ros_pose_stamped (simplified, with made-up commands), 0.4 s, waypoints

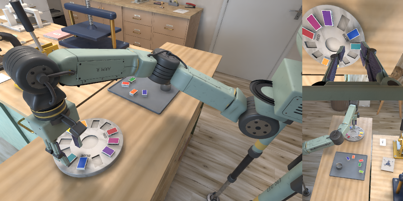R 678 383 64, 0 0 -100, 1 100 0, 44. Base. Camera 382 518 466, 32 -69 -64, -89 -46 5
pose: {position: {x: 0.6783, y: 0.3830, z: 0.0638}, orientation: {x: -0.003, y: -1.000, z: -0.001, w: 0.000}}
gripper: {position: 0.0436}
base: {forward: 0.0000, left: 0.0000, turn_left: 0.000}

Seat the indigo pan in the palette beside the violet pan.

pose: {position: {x: 0.6705, y: 0.2387, z: 0.0689}, orientation: {x: 0.091, y: -0.996, z: 0.002, w: 0.000}}
